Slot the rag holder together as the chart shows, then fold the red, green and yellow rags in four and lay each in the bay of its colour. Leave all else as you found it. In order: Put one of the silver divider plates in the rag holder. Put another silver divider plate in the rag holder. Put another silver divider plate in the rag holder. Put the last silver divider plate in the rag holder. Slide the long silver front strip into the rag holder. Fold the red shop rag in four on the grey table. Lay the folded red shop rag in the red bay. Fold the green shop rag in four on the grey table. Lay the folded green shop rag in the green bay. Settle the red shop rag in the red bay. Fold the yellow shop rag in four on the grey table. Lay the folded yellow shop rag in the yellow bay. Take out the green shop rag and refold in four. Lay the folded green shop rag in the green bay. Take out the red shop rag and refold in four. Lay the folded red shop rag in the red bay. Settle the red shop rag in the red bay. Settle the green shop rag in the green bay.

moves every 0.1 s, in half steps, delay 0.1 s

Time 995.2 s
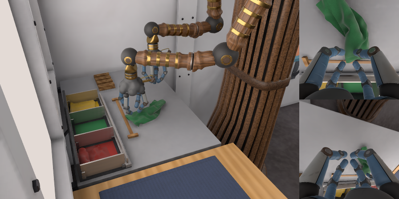C533 R508672572500598483477483404028t500475677i522500676m500523677r477500676e600609632 L479684518500600500591500459044t500532679i532500679m500468679r469500679e582607503

R508500543512526518500
R507500539511524517500r498500501
R506500530509518513500
R505500518506510508500
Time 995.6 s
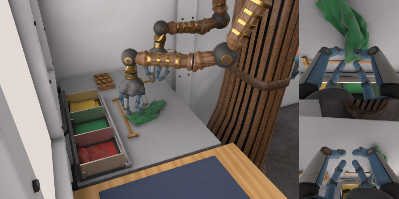C533 R508672581486599492462487409035t500473679i527500678m500527678r473500678e609606638 L479684518500600500591500459044t500532679i532500679m500468679r469500679e582606503

R505498507503504505500
hold
hold
hold
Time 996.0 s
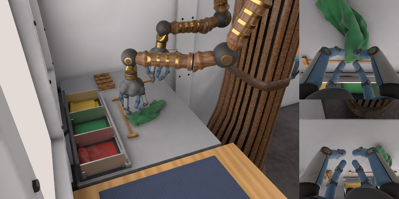C533 R508672582484599493460487409035t500473679i527500678m500527678r473500678e610605638 L478684518500600500591500459044t500532679i532500679m500468679r469500679e582607503

hold
hold
R503500498 L503498498
hold
L503498498
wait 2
L498506501t500497500i497500500m500503500r503500500
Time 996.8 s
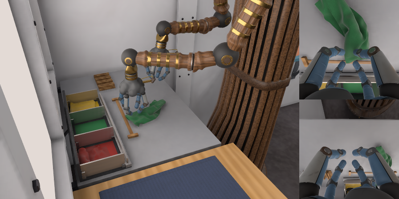C533 R508672582484599493460487409035t500473679i527500678m500527678r473500678e610605638 L479684517500600500591500459044t500532679i532500679m500468679r469500679e582607503

L496514501t500497499i496500499m500503499r504500499
L496524501t500495498i493500497m500507497r507500497
L497532499t500499500i499500500m500501500r501500500
L500530500t500497499i496500498m500504498r504500498
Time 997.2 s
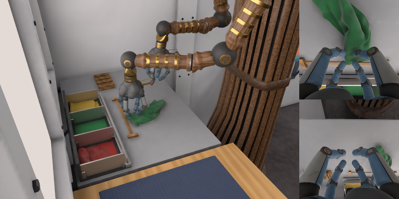C533 R508672582484599493460487409035t500473679i527500678m500527678r473500678e610605638 L477689518500600500591500459035t500527678i527500677m500473677r474500677e580606504

L502520499i497500499m500503499r503500499
L502510499t500497499
Li498500499r502500499
hold
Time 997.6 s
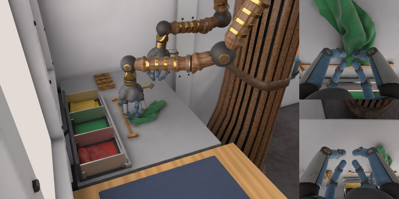C533 R508672582484599493460487409035t500473679i527500678m500527678r473500678e610605638 L477692518500600500591500459029t500525677i524500676m500476676r477500676e579606504

Li499500500m500501500r501500500
Lr501500500
hold
Li499500500m500501500r501500500
hold
Lt500499500
Li499500500r501500500
Lt500498499i498500499m500502499r502500499
Lt500495498i492500497m500508497r507500497
L502496499t500492496i488500494m500512494r512500494
L502486499
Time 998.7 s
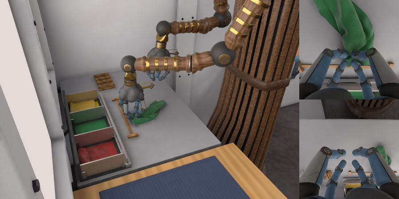C533 R508672582484599493460487409035t500473679i527500678m500527678r473500678e610605638 L477692518500600500591500459017t500520675i517500674m500483674r483500674e579606504

L504476499t500495497i493500496m500507496r508500496
L504460499t500497499m500504498r504500498
L502448499
L502452499
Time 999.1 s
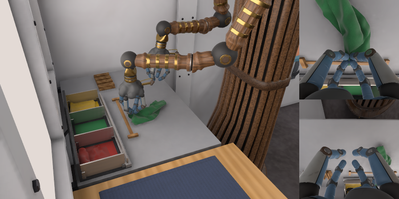C533 R508672582484599493460487409035t500473679i527500678m500527678r473500678e610605638 L477684518500600501591501459010t500516674i513501672m500486672r487501672e581606503

L502464499i495499498m500504498
L502480499t500498499r504499498
hold
Lt500497499m500505498
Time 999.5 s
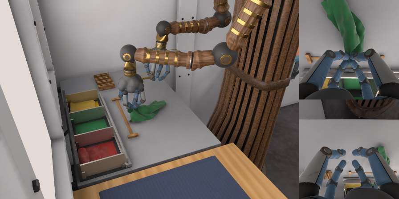C533 R508672582484599493460487409035t500473679i527500678m500527678r473500678e610605638 L477679518500600501591500459010t500516674i513501673m500486672r487501672e581606503

hold
R503498501 Lr505499498
R497496507 L507488503i495500498
R492496517 L512476507499500503500t500497499m500506498
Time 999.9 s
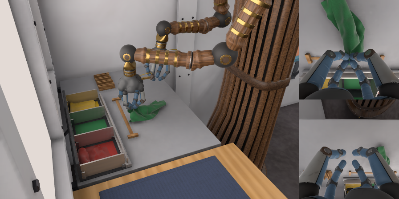C533 R508672583484599493460487409035t500473679i527500678m500527678r473500678e610605638 L478679518500600501591500459010t500516674i513501673m500486673r488501672e581606503

R482492534 L520456515498500508500r505499498
R475490551 L530438523499500513500i494499497r506499498
R465486565 L538422527500500514500t500496498m500507496r506499497
R460484576 L541412532500500517500i493499496
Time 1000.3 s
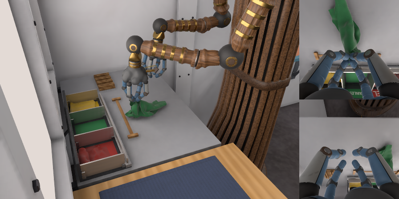C533 R502670594484599493460487409035t500473679i527500678m500527678r473500678e609605638 L483666523491600500591508459009t500515675i513501674m500487674r488501673e591609503

R459486571 L543408534500500517500r506499496
R467488561 L544408536500500514500t500496498
R476490543 L543410538500500514500r506499497
R486494526 L547412543499500513500
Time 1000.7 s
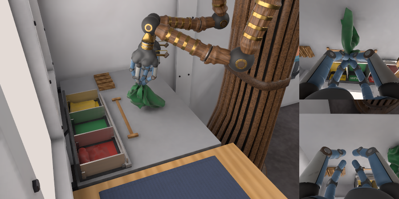C533 R494668607484599493460487409035t500473679i527500678m500527678r473500678e606607636 L491646531478598500589520459009t500515675i513501674m500487674r488501673e601612502

R495496511 L548414545497500514500
L545416549497500514500
L543424546498500511500
R502498499 L540434541500500510500
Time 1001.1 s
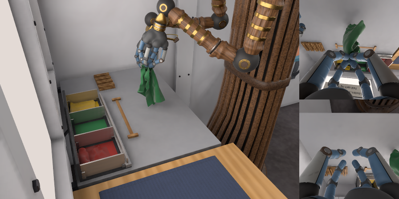C533 R493667609484599493460487409035t500473679i527500678m500527678r473500678e605607635 L500627541468595498587528459009t500515675i513501674m500487674r488501673e604612503

L530452530500500507500
L520470518
L510484508
L504494502500500500500
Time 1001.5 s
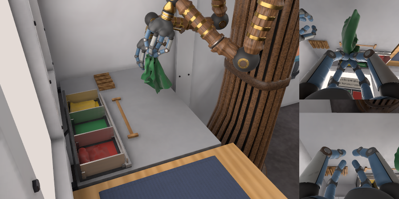C533 R493667609484599493460487409035t500473679i527500678m500527678r473500678e605607635 L504620546465594498586531459009t500515675i513501674m500487674r488501673e604612504

L502498499
hold
hold
hold
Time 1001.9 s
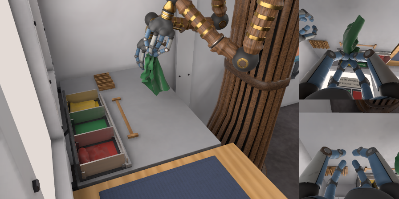C533 R493667609484599493460487409035t500473679i527500678m500527678r473500678e605607635 L504620546465594498586531459009t500515675i513501674m500487674r488501673e604612505

hold
hold
hold
hold
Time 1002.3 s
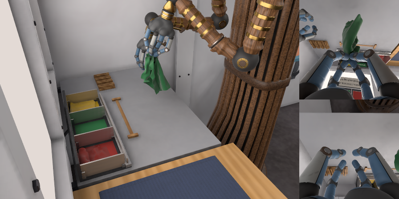C533 R493667609484599493460487409035t500473679i527500678m500527678r473500678e605607635 L504620546465594498586531459009t500515675i513501674m500487674r488501673e604612505

hold
hold
hold
hold
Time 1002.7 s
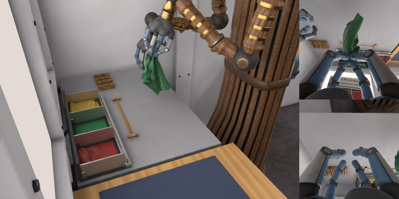C533 R493667609484599493460487409035t500473679i527500678m500527678r473500678e605607635 L504620546465594498586531459009t500515675i513501674m500487674r488501673e604612505

hold
hold
hold
hold
